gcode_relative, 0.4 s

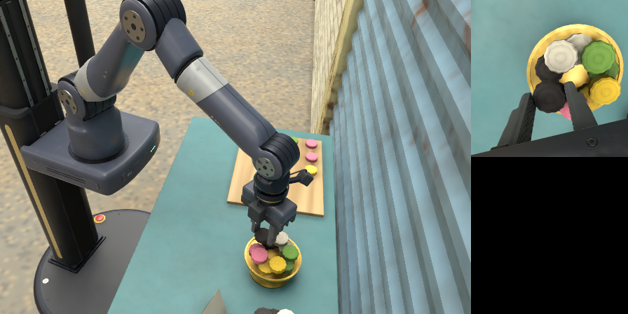R 590 -127 103, 0 0 -100, 91 -41 0, 36. Base. Camera 699 -669 792, -25 71 -65, 93 37 5

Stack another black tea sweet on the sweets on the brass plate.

G91 G1 X0.1 Y0.9 Z-16.6 A0.0 B0.0 C0.0 S33.5
